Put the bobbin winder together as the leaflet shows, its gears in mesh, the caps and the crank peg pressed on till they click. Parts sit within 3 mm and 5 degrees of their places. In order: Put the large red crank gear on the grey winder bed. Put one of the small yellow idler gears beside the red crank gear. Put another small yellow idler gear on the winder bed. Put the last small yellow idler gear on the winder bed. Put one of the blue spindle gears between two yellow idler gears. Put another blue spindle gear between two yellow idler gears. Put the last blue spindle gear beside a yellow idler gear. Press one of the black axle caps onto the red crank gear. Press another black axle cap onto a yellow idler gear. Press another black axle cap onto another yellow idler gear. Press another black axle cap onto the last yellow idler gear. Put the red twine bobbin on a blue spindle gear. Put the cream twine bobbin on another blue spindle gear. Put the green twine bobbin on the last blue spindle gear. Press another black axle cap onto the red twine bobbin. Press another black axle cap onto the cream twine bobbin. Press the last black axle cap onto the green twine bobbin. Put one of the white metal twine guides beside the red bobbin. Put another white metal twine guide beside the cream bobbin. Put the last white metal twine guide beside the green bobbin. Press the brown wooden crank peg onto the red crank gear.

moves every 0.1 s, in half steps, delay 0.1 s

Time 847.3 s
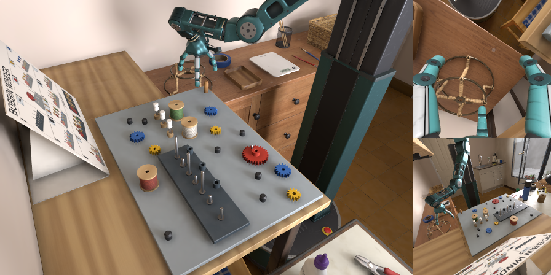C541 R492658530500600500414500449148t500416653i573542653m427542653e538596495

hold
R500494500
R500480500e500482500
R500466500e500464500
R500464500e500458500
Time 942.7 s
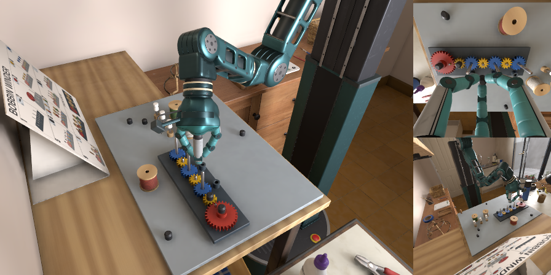C541 R495627378501600500500500600012t500486651i513507651m488507651e540599433

hold
hold
hold
R500500500500498500500
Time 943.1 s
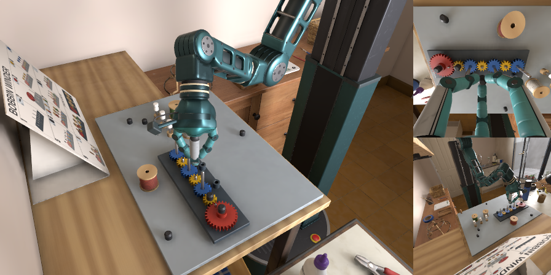C541 R494628378500600500500500600012t500486651i513507651m488507651e540599434

hold
hold
hold
R501540498499500502500
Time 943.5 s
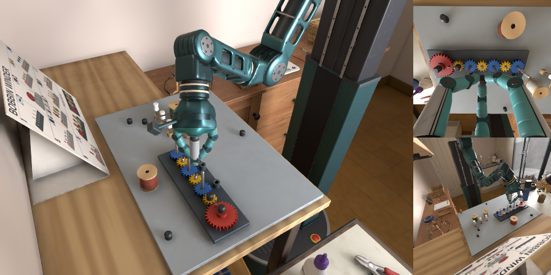C541 R494628378500600500499500600012t500486651i513507651m488507651e540599434

R501576498500500504500
R502570501
R500538500
R500524500
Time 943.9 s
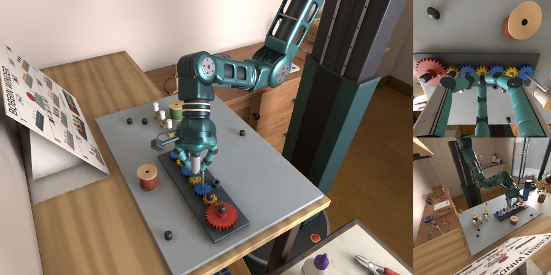C541 R494640378498600500499500600012t500486651i513507651m488507651e543601436

R500524500
R500516500
R500506500
hold
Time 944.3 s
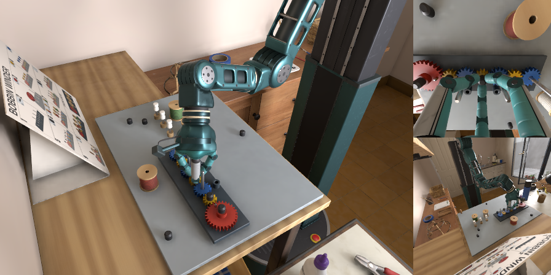C541 R494644378498600500499500600012t500486651i513507651m488507651e544602437

hold
R500504500t500514493i482489489m518490488
R500508500t500524485i470482476m530483475
R500514500t500529480i465479468m535480468
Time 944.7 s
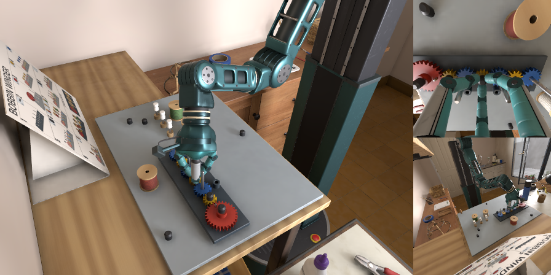C541 R494644378498600500499500600011t500487651i512507651m489507651e544602437

R500518500i465479468m535480468
R500518500
R500514500
R500502500
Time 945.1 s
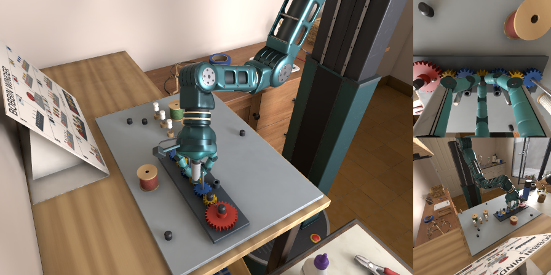C541 R494645378498600499499501600010t500488650i512507650m489506650e544602437

R500490500
R500490500
R500490500
hold
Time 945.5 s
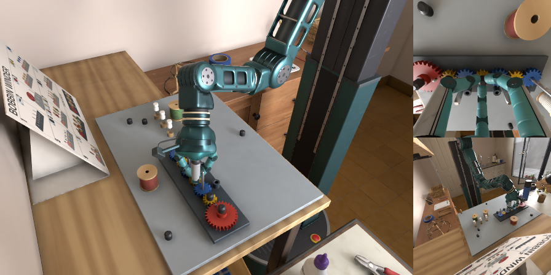C541 R494644378499600501499499600010t500487650i512507650m489506650e544602437

hold
Rt500515492i480488487m520489487
Rt500499500i499500500m501500500
Ri501500500m499500500
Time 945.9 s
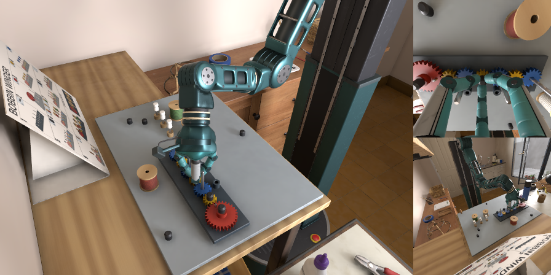C541 R494644378498600500499500600012t500486651i513507651m488507651e544602437

Rt500499499i501500499m499500499
Rt500499499i501500499m500500499
Rt500497500i502501500m499501499
Rt500496500i503502500m497502500
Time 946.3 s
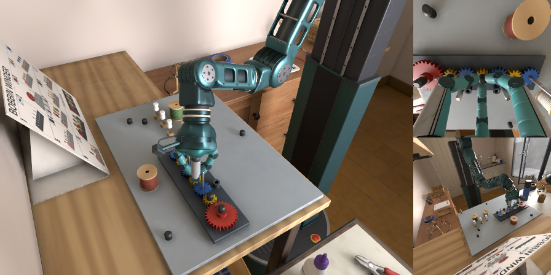C541 R494643378498600500499500600015t500484650i514508651m487508651e544602437

R499502502t500496501i503502501m496502501
Rt500496501i504502501m496503501
Rt500496501m496502501
R502484501t500497501i503502501m497502501
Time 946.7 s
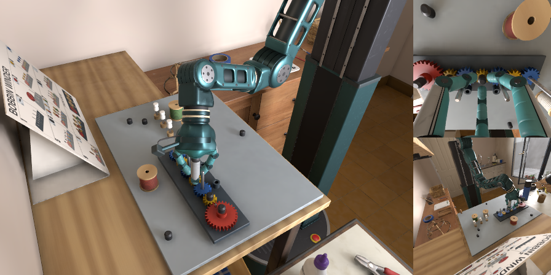C541 R494643378498600500499500600025t500479651i518510652m482510651e544602437

R500456500t500498501
R500426500
R504406506t500499501
R517418525
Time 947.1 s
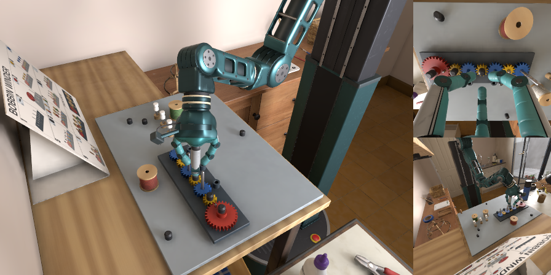C541 R495629378498600500499500600029t500477652i520511652m481511652e541600434

R538454557501498498500
R554492580501496498500
R559516586501496498500
R561530587
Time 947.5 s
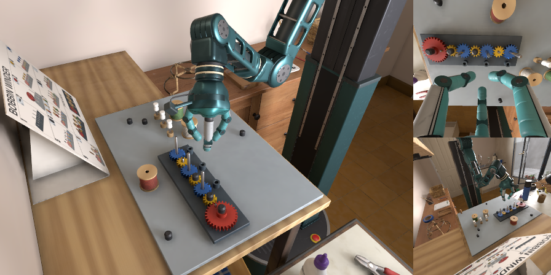C541 R504625393498600499497501600029t500477653i520511652m481511652e548605443

R558536586501498498500
R557540583502498496500
R557542583
R555544582
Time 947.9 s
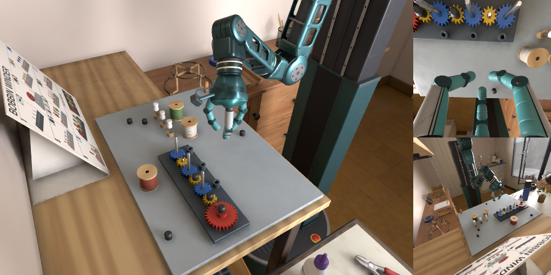C541 R516633410499600499496501600029t500477653i520511652m481511652e564610456

R555546582501502498500
R552544574501504498500
R545542565503504499500
R532538545502504501500
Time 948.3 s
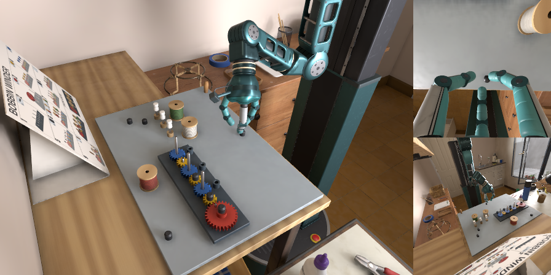C541 R527642426500600499498501600029t500477653i520511652m481511652e583611465

R515530525
R505518509
R501508503
hold
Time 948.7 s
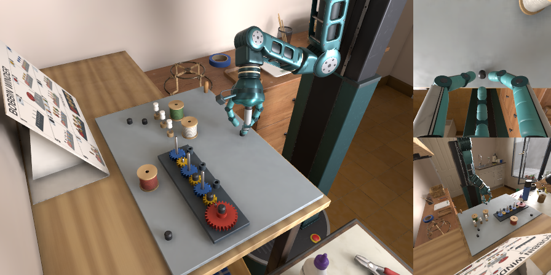C541 R529646430500600500499500600029t500477653i520511652m481511652e589610466

hold
hold
hold
R500516500501500498500
R500532500
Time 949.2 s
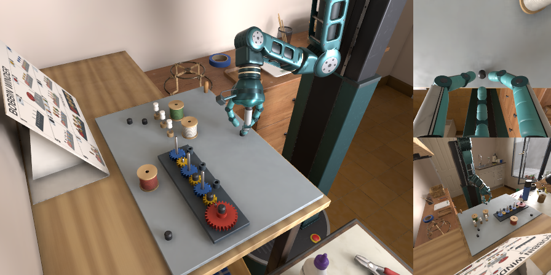C541 R529646430500600500499500600029t500477653i520511652m481511652e589610467

R500528500
R500516500
hold
hold
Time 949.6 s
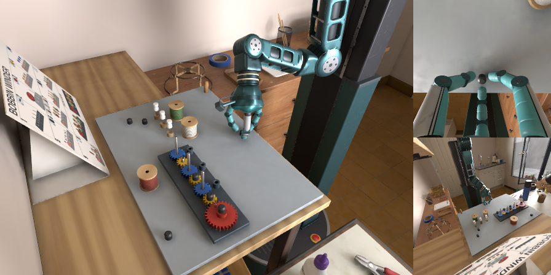C541 R529651430501600500499500600029t500477653i520511652m481511652e590609467

hold
Rt500506499i496498500m504498500
Rt500511499i491495500m509495500
Rt500503499i497498499m503498499
Rt500505498i493496497m507496497
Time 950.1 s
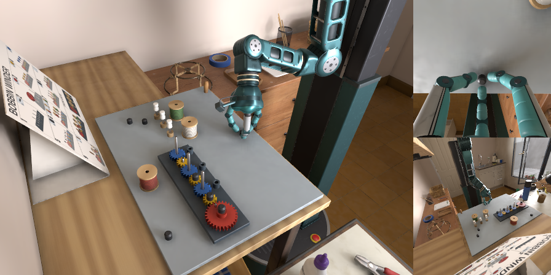C541 R529651430500600500499500600017t500484652i515509653m485508652e590609467

Rt500503500i500500501m503498500
Rt500502501i502501501m498501501
Rt500499500i498499499m501500499
Rt500502498i494496496m506497496
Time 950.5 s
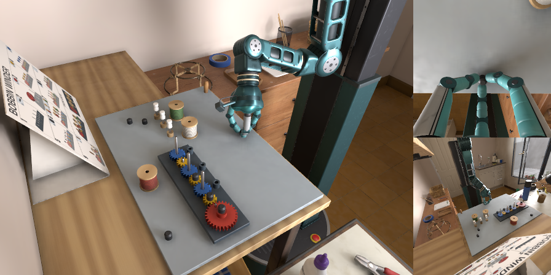C541 R529651430500600500499500600016t500485652i515509653m486508652e590609467

hold
Rt500504498i493496497m506496497
R494486493
R482464485t500504498
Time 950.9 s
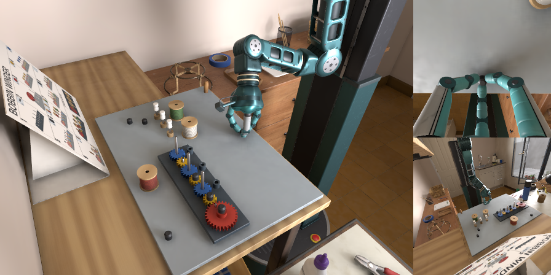C541 R529651430501600500499500600013t500485651i513508651m487507651e589610467

R463448470m506496497
R441448451
R426452440500498500500i493496496m507496497
R422454436t500504498
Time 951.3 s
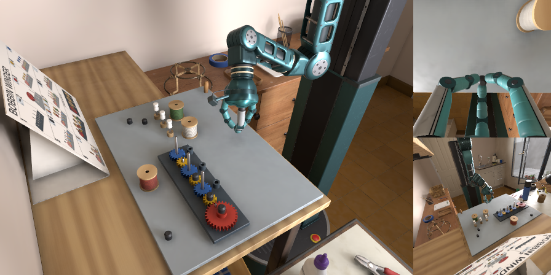C541 R520641422500600500499500600013t500486651i513508651m487507651e572611461

R421456433i492495496
R421460433t500505498
R420462435
R420466435m508495496
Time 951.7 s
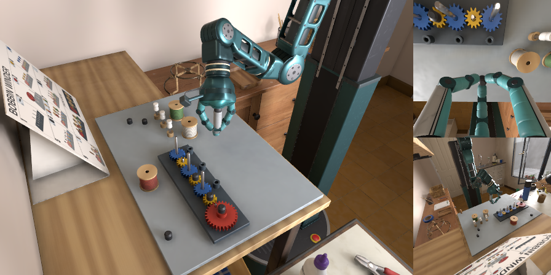C541 R503632408501600501498499600013t500486651i513508651m487507651e551607450

R423472436t500506498i491495496m509495496
R432478442
R449488457i491494495
R471502476497502501500
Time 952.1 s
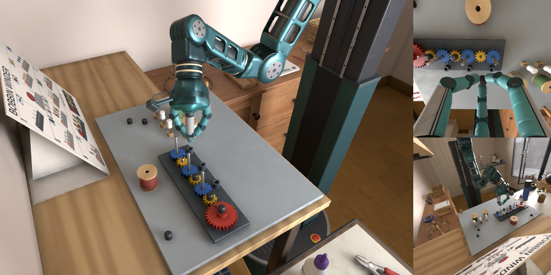C541 R488627395501600501498499600012t500486651i513508652m488507651e537600440

R490510493
R498506499
hold
R500500500
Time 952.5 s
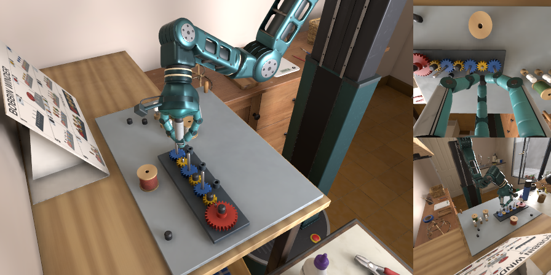C541 R485628393501600500499500600012t500486651i513508651m488507651e536599440

hold
hold
R500540500503500499500
R501576498504502500500
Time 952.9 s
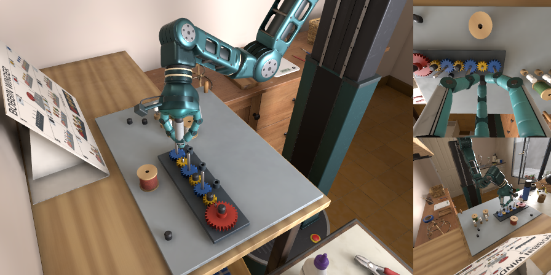C541 R485628393500600500499500600012t500486651i513508651m488507651e537600441

R503570499
R500540500500500500500
R500524500
R500522500
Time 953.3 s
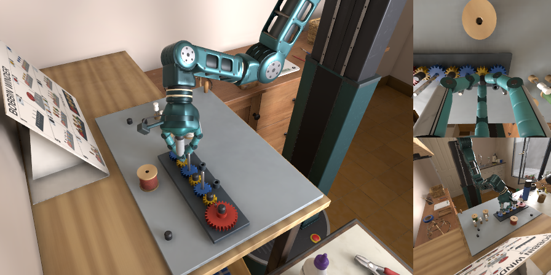C541 R485641393501600502499498600012t500486651i513508651m488507651e540601442

R500516500
hold
hold
R500500500
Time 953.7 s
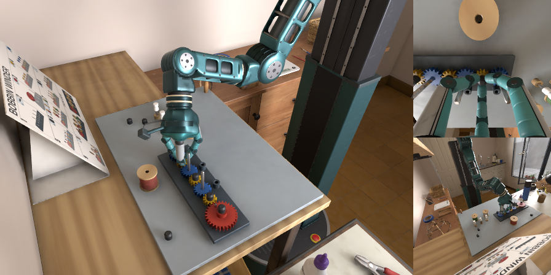C541 R485644393501600501499499600012t500486651i513507651m488507651e540601442

Rt500508495i487492492m513492492
R500504500t500518489i476485482m524485482
R500508500t500528480i465479468m535479467
R500512500t500528481i464479468m535479467
R500518500i465479468
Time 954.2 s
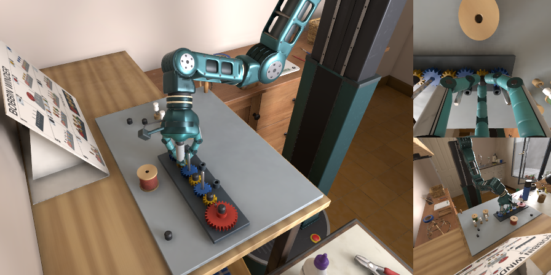C541 R485644393501600501499499600010t500488650i512507650m489507650e540602442

R500518500m534480469
Rm534480469
R498502499
R498490499
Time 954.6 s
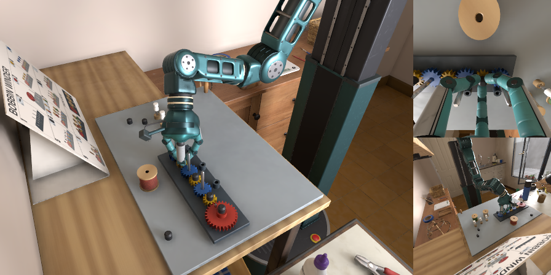C541 R486645393500600501499499600010t500488650i512507650m489506650e540602442

R498488499
hold
hold
Rt500521487i472483478m528484478
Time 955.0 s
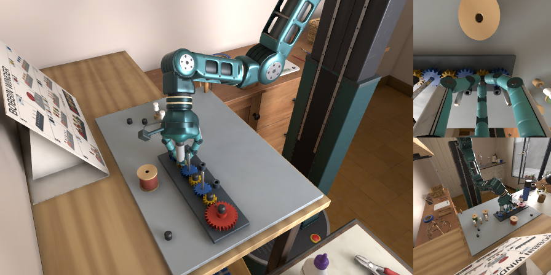C541 R486644393501600502499498600010t500488650i512507650m489506650e540602442

Rt500507496i489494494m511494494
Rt500499500i501500500m499500500
Rt500499500
Rt500499499i501501499m499500499
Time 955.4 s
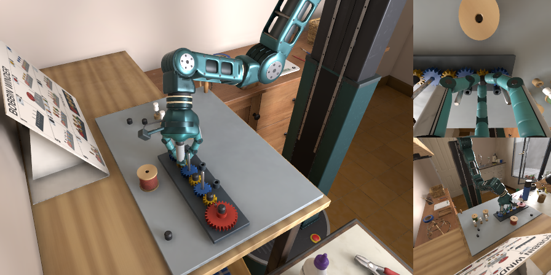C541 R485644393501600501499499600014t500486651i514508651m486508652e540601442

Rt500498500i501501500m500500499
Rt500494501i505503501m495503500
Rt500487502i511506501m489506501
Rt500482502i515509501m484509501
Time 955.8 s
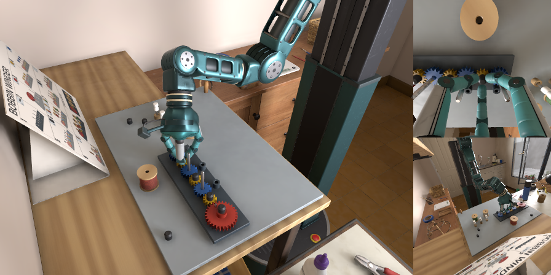C541 R485643393501600501499499600021t500482651i516509651m484509651e540601442

Rt500482501i515509501m485509501
Ri511506501
Rt500494500
hold
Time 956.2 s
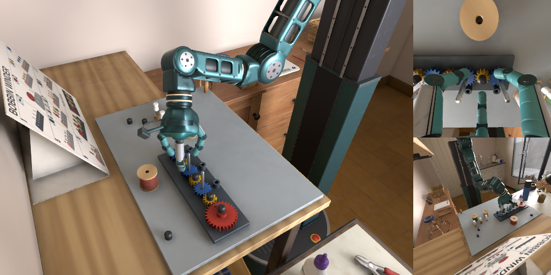C541 R485643393501600501499499600058t500462652i532519652m468519652e540601442

Rm499501500
R500496500
R500472500
R496446498
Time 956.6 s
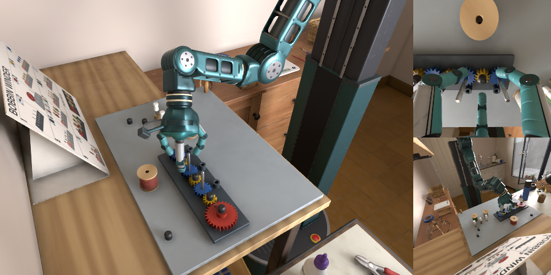C541 R485641393501600501499499600061t500461652i534519653m467519652e540601442

R479440488
R457452474
R435480459500502500500
R422506449
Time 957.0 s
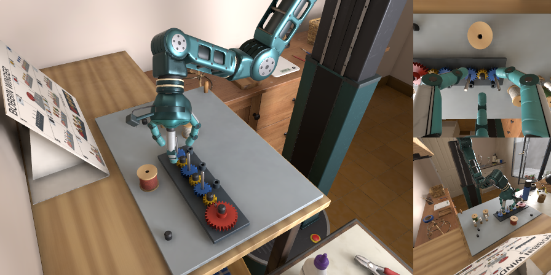C541 R477632388501600501500499600061t500461652i534519653m466519652e531595436

R425520453499500502500
R440524462
R463522479497500503500
R484518491
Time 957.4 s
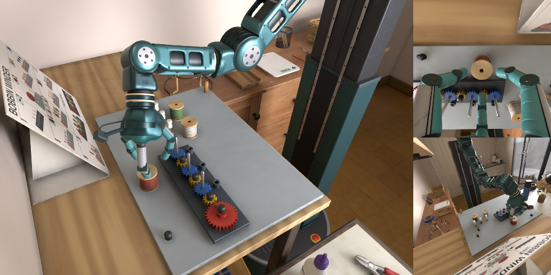C541 R465636380501600501500499600061t500461652i534519653m466519652e521585430

R496512498
hold
hold
hold
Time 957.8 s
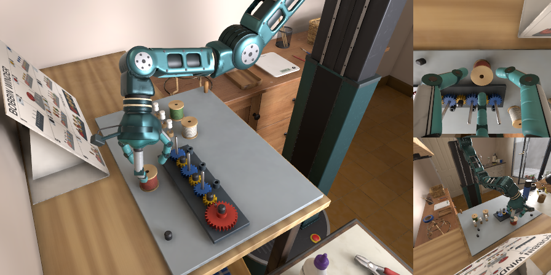C541 R464638379500600500500500600061t500461652i534519653m466519652e521585430

hold
hold
R500526500
R500548500
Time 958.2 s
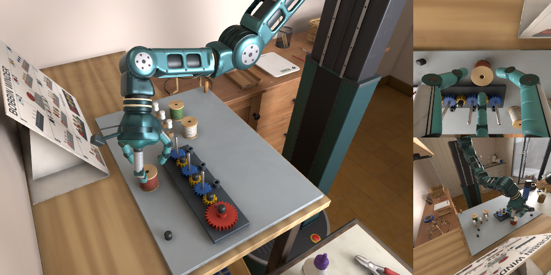C541 R464639379500600500500500600061t500461652i534519653m466519652e521585430

R500542500
R498518499
R498506499
hold
